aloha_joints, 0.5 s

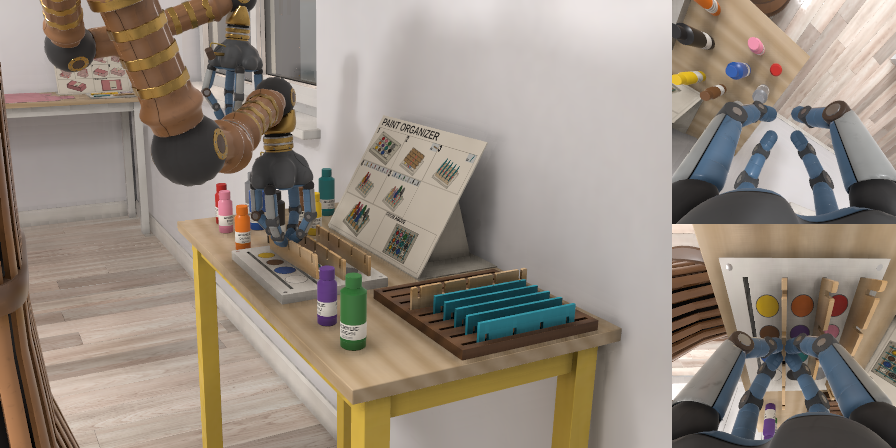R joints -15 17 -41 86 7 -102 96, 478 149 888, 4 -8 -100, 76 -65 8, 8, tips 0 -14 176, 13 1 175, 1 14 176, -13 -1 176. L joints 91 46 -77 105 48 -116 -3, 486 596 1082, -11 -1 -99, -99 6 11, 37, tips 0 28 179, 28 0 179, 0 -28 179, -28 0 179. Torso joints 583. Base. Camera 21 -1302 1351, 35 90 -27, 93 -36 0
[1.591, 0.795, -1.339, 1.824, 0.843, -2.016, -0.047, 0.19, 0.000, 0.028, 0.179, 0.028, 0.000, 0.179, 0.000, -0.028, 0.179, -0.028, 0.000, 0.179, -0.269, 0.300, -0.707, 1.509, 0.115, -1.779, 1.681, 0.04, 0.000, -0.014, 0.176, 0.013, 0.001, 0.175, 0.001, 0.014, 0.176, -0.013, -0.001, 0.176, 0.583, 0.000, 0.000, 0.000]

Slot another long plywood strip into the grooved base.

[1.591, 0.795, -1.339, 1.824, 0.843, -2.016, -0.048, 0.19, 0.000, 0.028, 0.179, 0.028, 0.000, 0.179, 0.000, -0.028, 0.179, -0.028, 0.000, 0.179, -0.241, 0.282, -0.681, 1.507, 0.164, -1.738, 1.637, 0.00, 0.000, -0.007, 0.172, 0.001, -0.009, 0.167, -0.005, 0.005, 0.170, -0.002, 0.008, 0.168, 0.583, 0.000, 0.000, 0.000]
